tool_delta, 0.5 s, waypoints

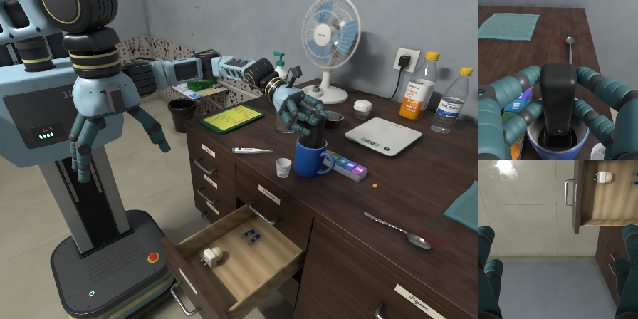R -193 244 381, 0 100 0, 77 0 63, 112, tips 19 -66 131, 19 66 131, -19 66 131, -19 -66 131. L 191 314 629, 61 37 -70, -75 0 -66, 27, tips 18 21 130, 19 -22 131, -19 -22 131, -19 21 130. Camera 1222, 0 56 83, 100 0 0

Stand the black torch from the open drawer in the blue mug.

R500500500500500500500 L499501500500500500522t500512500i500489500m500489500r500512500
